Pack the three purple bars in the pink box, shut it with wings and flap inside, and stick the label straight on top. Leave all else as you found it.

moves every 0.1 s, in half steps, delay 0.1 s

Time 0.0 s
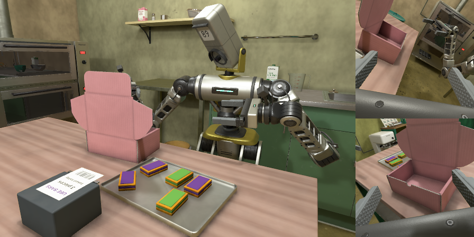C516 R444545498523515404403493475110e466596572 L534547439409507541538472588110e633587446

hold
L502500498500498498500
L505500495501494496500
L512502489502490491500
L519504483503484487494
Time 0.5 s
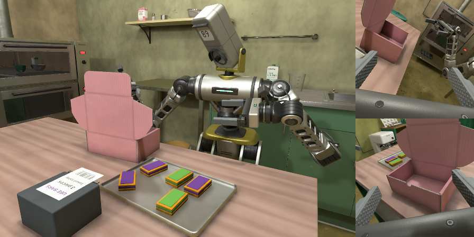C516 R444545498523515404403493475110e466596572 L534547439408509539535471589110e634586446

L526506478504478483500
L529506473506474480494
L530508471507472478500
L532506470507472478495
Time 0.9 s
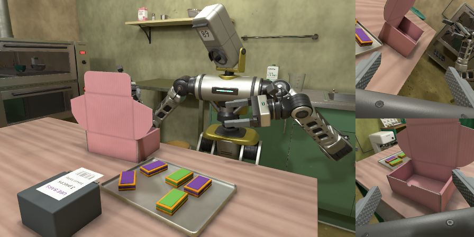C516 R444545498523515404403493475110e466596572 L540548433405520523515464592099e643581447

L533506472505472478500
L533506472505472478495
L533508472505472478500
L535508472505472476496
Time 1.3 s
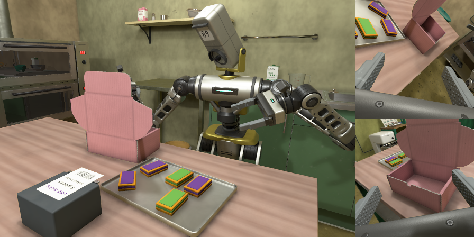C516 R444545498523515404403493475110e466596572 L547550427406535505489459591089e653571448

L535508472507472476500
L535506472507472478495
L535508474505474478500
L537508473505474478495
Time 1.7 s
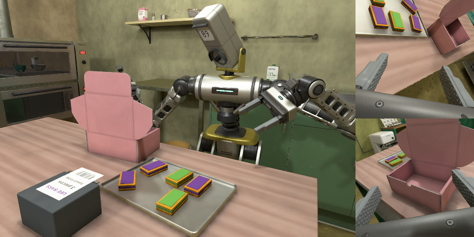C516 R444545498523515404403493475110e466596572 L555551421414550488464459584080e659562449

L537508473507472478500
L537506473507472478496
L537506475505472476500
L537506473505472476495
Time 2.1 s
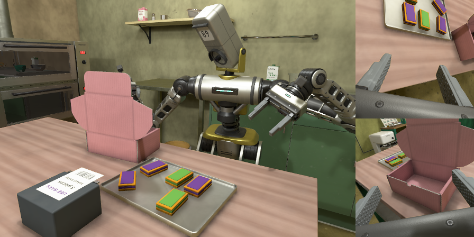C516 R444545498523515404403493475110e466596572 L563553416428564475442463572071e661557448

L537506475505472478500
L537506475505472478495
L537506475505474478500
L537506475507474478497
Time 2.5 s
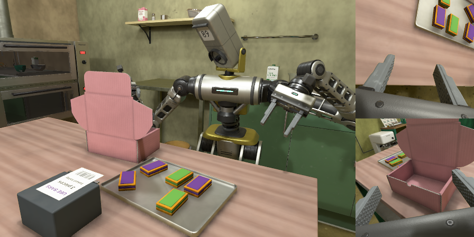C516 R444545498523515404403493475110e466596572 L571554411446576464423471556061e659553446

L540506477507472476500
L540504477505472476500
L540504477505472478500
L540504479507472478500e489476488
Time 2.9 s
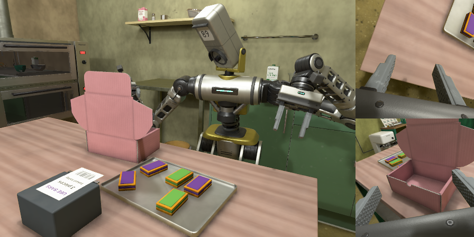C516 R444545498523515404403493476110e466596572 L580555406467585459409483538058e655551442

L536504480505474478500e494470491
L534502480504476481500e494472493
L528502486505482485500e492476494
L519502492504488489500e497484497
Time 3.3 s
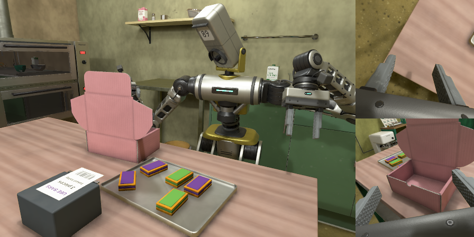C516 R444545498523515404403493476110e466596572 L587556401488590459402496520058e653546440

L509500496e498492498
L502500498500498498500e498496498
L500500500
hold
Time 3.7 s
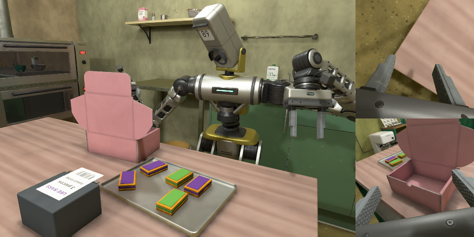C516 R444545498523515404403492475110e466596572 L589556400493591459401499516058e653543439

hold
B501500496
B505500484
B510500468
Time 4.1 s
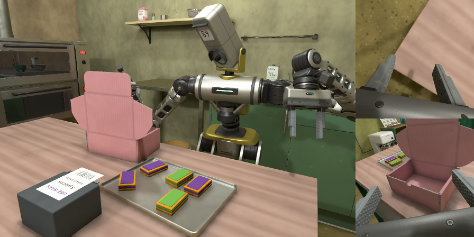C516 R444545499522515404403492476110e466596572 L588556400493591459401499517058e652543439

R498502500 L496500499 B514499453
L496500499 B517499442
R498500502 B520499434
B521499429
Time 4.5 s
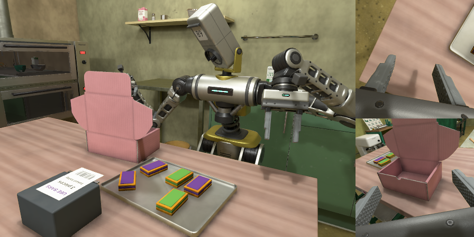C516 R437545512508515402401493491110e469596579 L564556393487591461405499531058e636543423

B521499428
B520499432
L500500500 B518499440
B515499451
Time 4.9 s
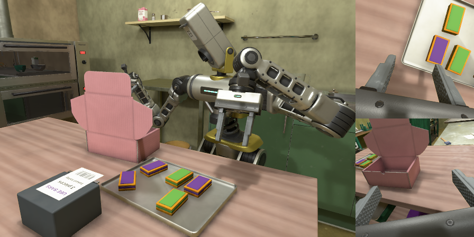C516 R430545531487515402401493512110e476596591 L530556388479591465413499550058e607543403

B511499464
L502500500 B506500480
R502500498 L504500499
hold
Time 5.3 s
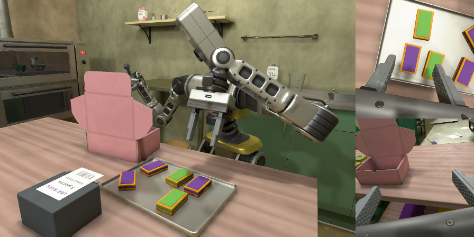C516 R428545540478515404402493521110e481596596 L515556388476591467418500558058e589543395

R500500498
hold
hold
hold
L498512498
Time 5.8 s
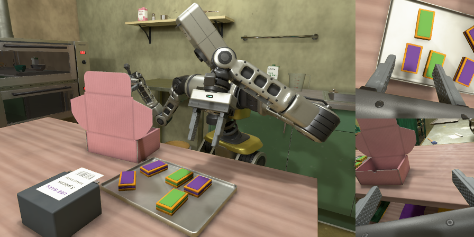C516 R429545539479515404402493520110e481596596 L516556388476591467418499558058e590543395

L497526497500500500496e509502502
L495546495e515510503
L492560494500500498500e513512503
L494554493e513512503
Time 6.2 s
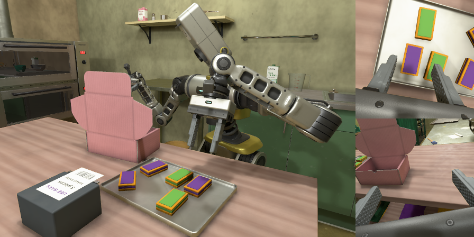C516 R429545539479516404402492520110e480596596 L515561387476591467418499558054e592544395

L497534495e509510502
L498516498
L498506500
hold
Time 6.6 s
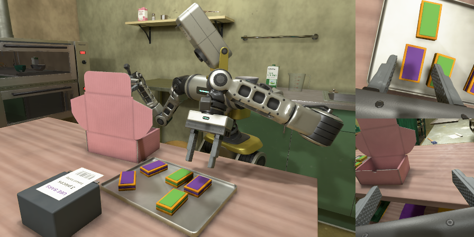C516 R429545539479516404402493520110e481596596 L514570386477591466418500557054e593547396

hold
L500510500500500500497
L500522500500500500496
L502540500
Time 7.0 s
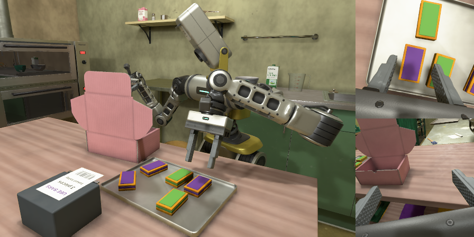C516 R428545539479515404402493520110e481596596 L514571386477591466418500558051e594547396

L502552500
L502550500
L500540500
L500530502
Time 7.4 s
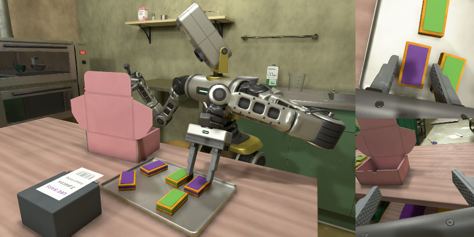C516 R429545539479515404402493520110e481596596 L514580386477591466418500557050e596549396

L500522500
L500512500
hold
hold
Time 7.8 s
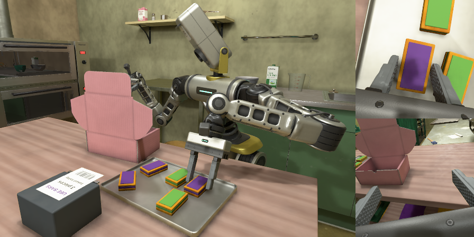C516 R429545539479515404402493520110e481596596 L514585386477591466418500558050e597551397

L500500500500500500497
L500500500500500500496
hold
L500500500500500500497
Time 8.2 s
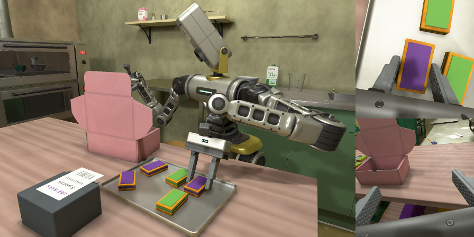C516 R428545539479515404402493520110e481596596 L514585386477591466418500558046e597551397

hold
hold
L500500500500500500497
hold
hold
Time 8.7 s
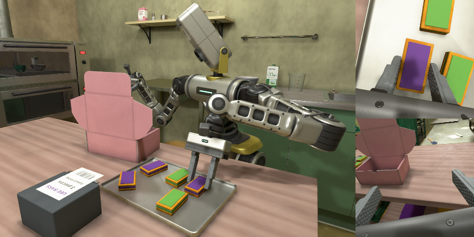C516 R428545539479515404402493520110e481596596 L514585386477591466418500558041e597551397

L500500500502500500497
hold
L500500500500500500500
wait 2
L500500500500500500497
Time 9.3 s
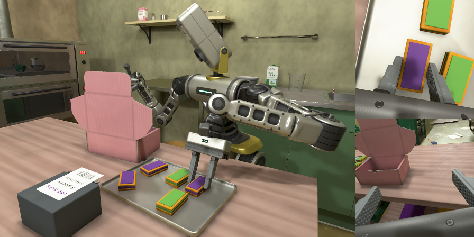C516 R429545539479515404402493520110e481596596 L514585386477591467418500558038e597551397

L500500500500500500496
hold
hold
L500488500
L498474502
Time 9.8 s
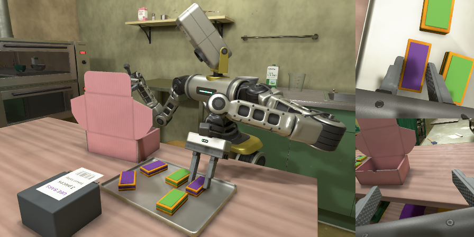C516 R428545539479515404402493520110e481596596 L514585386477591467418500558035e597551397

L494454518500506502500
L488442540503512503500
L480442566504520507500
L473450588504526509500
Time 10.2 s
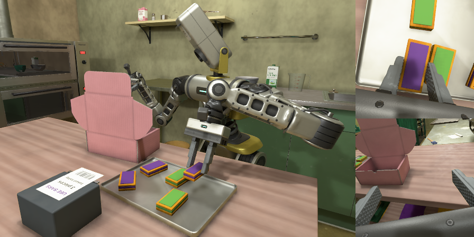C516 R429545539479515404402493520110e481596596 L513575392473591469422498562035e595549396

L467456598506528509500
L463460599506526507500
L456464596506524507500e431490493
L449466593506520507500e416488498
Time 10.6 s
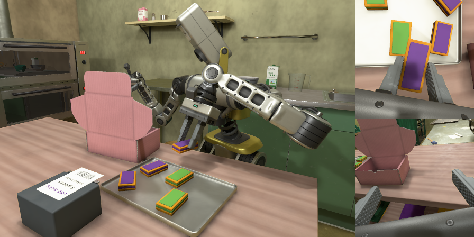C516 R429545539479516404402493520110e481596596 L505565413462590479436491576035e585548394

L441470591505516505500e408478502
L431476585503512503500e404462509
Re500500502 L425482578502506502500e400464518
L420486571502500502500e400460529
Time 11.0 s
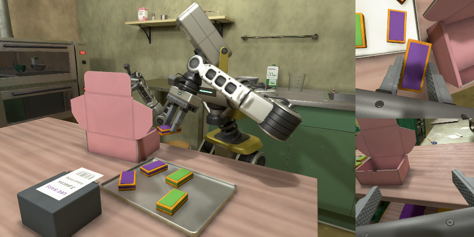C516 R429545539479516404402493521110e481596596 L491560431457589486445487582035e566542395

L414492562500494500500e404458536
L408494554498488500500
L406498548498482498500
L405502542497478497500e408468566
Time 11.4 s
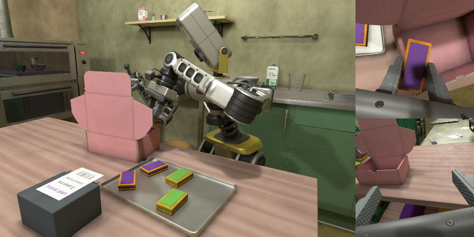C516 R428545539478516404402493521110e481596596 L472558444459589483440487579035e544534403

L404506536497474495500e416458574
L402506530495468495500e422462583
L409506523494466493500e426482590
L420506516496464493500e435492593
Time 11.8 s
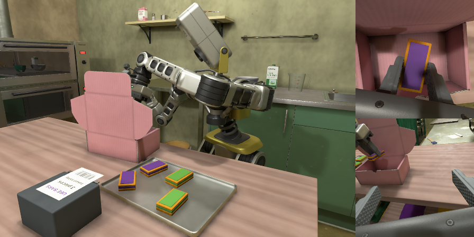C516 R428545539479516404402493521110e481596596 L452559452468591472424493565035e525527418

L437506510498466492500e448492588
L452506505497470495500
L467504501497478497500
L479502499500486498500
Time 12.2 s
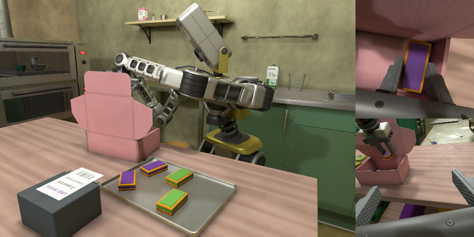C516 R428545539479516404402493521110e481596596 L439560454481591464411499546035e512525438

L491500498500494498500
hold
L500500500
hold
L500502500
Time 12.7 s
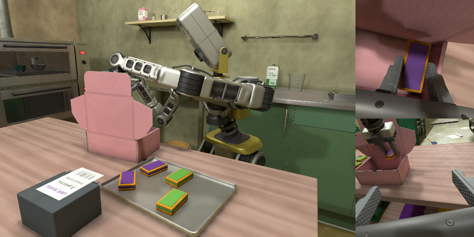C516 R429545539479515404402493520110e481596596 L437561454483591463409500542035e510524443

L500510502
L500522502
L498544502
L498562502
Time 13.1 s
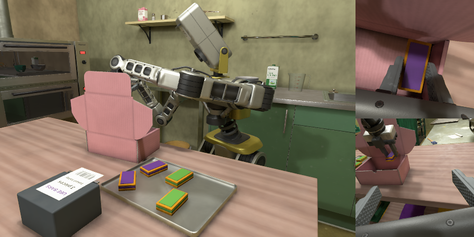C516 R428545539479515404402493520110e481596596 L437564454483591463409500542035e510526443

L500572502500502500500
L500572502
L500560500
L500544500
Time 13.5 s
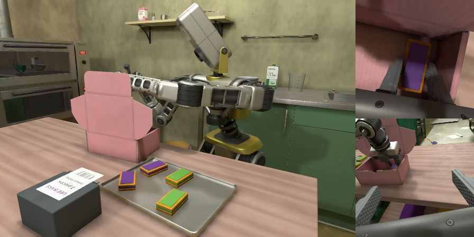C516 R429545539479515404402493520110e481596596 L437579455483591463410500543035e510533440

L500530500
L500522500
L500512500
L500504500500500500514
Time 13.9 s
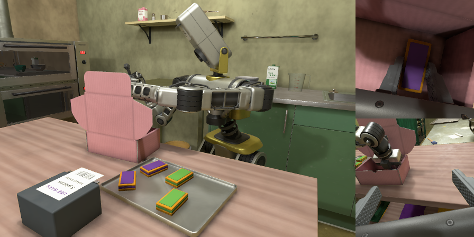C516 R428545539479515404402493520110e481596596 L437585454483591463410500543035e510537440

hold
hold
hold
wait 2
L500486500
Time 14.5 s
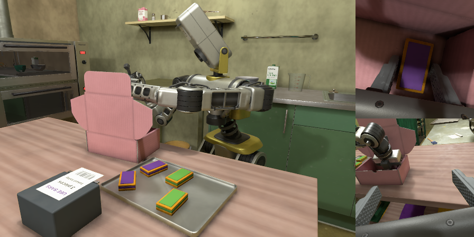C516 R429545539479515404402493520110e481596596 L437585454483591463410500543049e510537440

L500468500
L500442500
L502420500
L511408495498504502500
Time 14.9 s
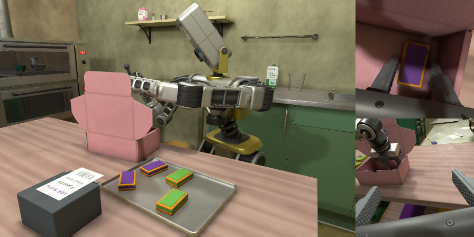C516 R428545539479515404402493520110e481596596 L437577454483591463410500543049e510534440

L526410490498512502500
L552428478497522503500e541456435
L577450468495530503500e563458408
L594472460493532504500
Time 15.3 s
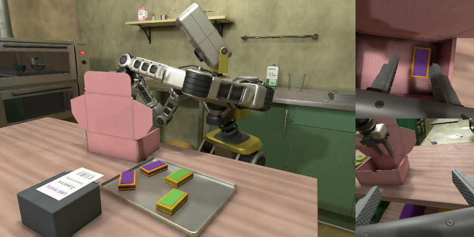C516 R428545540479515404402493520110e481596596 L445559452476590464415499553049e515524433

L599486457495530503503
L598500453498524500500
L596510446500518500500
L590518437500514498500
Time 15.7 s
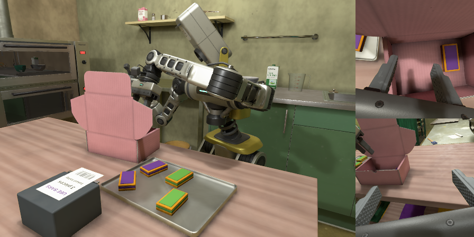C516 R429545539479515404402493520110e481596596 L466557442467588466428499569052e532521413

L583524430502512498500
L568532421503506495500
L554536412503502495503
L527540412505500493500
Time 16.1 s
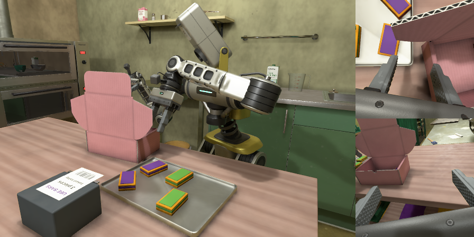C516 R429545539479515404402493520110e481596596 L483562427466589470433499574053e553527399

L504538419505498493500
L489530441503498493500
L486518466502498498500
L493510485
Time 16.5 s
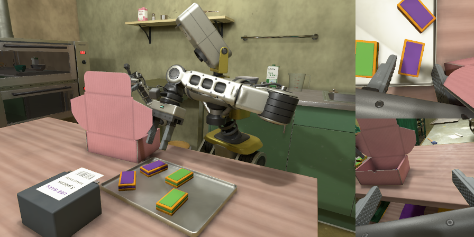C516 R428545539479515404402493520110e481596596 L484569412470591472432500574055e564533396

L497504495
hold
hold
L507508505500500500497
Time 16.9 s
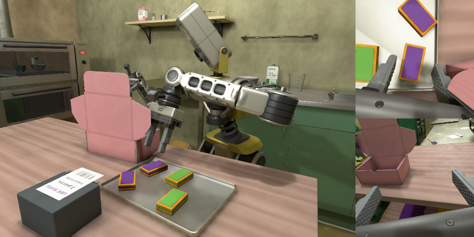C516 R428545539479515404402493520110e481596596 L483570411470591472432500573055e564534396

L512520508
L512540508
L507554503
L499552496
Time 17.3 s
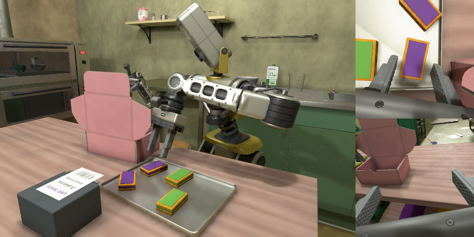C516 R429545539479515404402493520110e481596596 L485576412470591472432500573052e565536395

L492542492e498512500
L490530492
L492522494
hold
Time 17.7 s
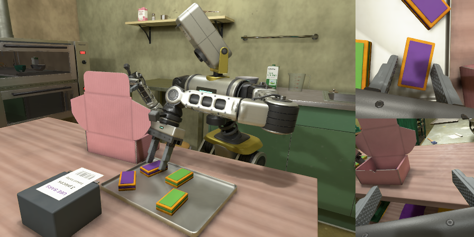C516 R428545539479515404402493520110e481596596 L483584410470591472432500573052e565539395

L500504498
hold
L500500500500498500497
L500500500500498500496
hold
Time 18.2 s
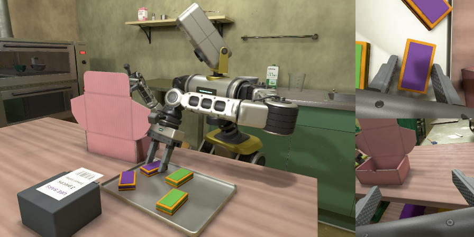C516 R429545539479515404402493520110e481596596 L483585410470591472432500573049e565540395

L500500500500500500497
hold
L500500500502500500497
hold
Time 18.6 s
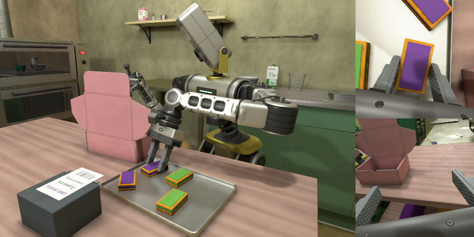C516 R428545539479515404402493520110e481596596 L483585410470591472431500573045e565540395

hold
L500500500500500500497
hold
hold
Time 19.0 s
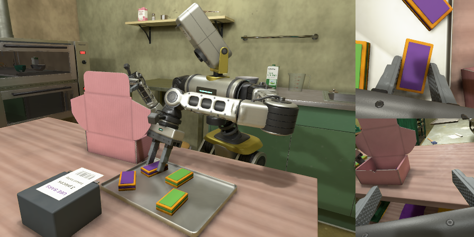C516 R429545539479515404402493520110e481596596 L483585410470591473431499573040e565540395

hold
L500500500500500500497
L500500500500500500496
hold
hold
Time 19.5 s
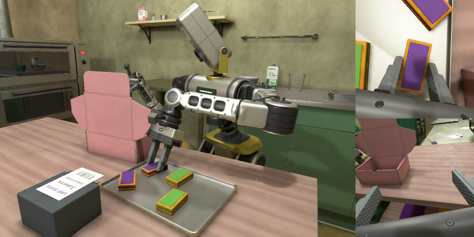C516 R429545539479515404402493520110e481596596 L483585410470591473431499573037e565540395

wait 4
L503488503
L510474508
L518454516498502500500
L528438526500504502500
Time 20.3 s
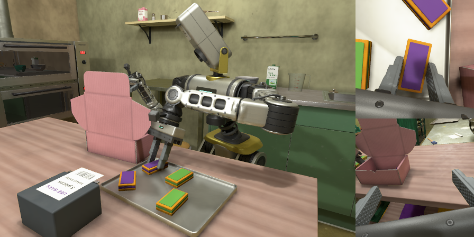C516 R428545539479515404402493520110e481596596 L484583411470591473431499573036e565539395

L536430543501508504500
L540428561501510506500
L525434576501508506500
L501442586501504504500
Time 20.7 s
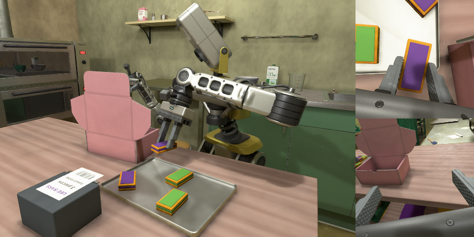C516 R429545539479515404402493520110e481596596 L491568420466590474435497576036e569533395

L466454584500496502500e418454527
L439464575500488502500
L417476560500480500500
L405486544500474498500e394460567
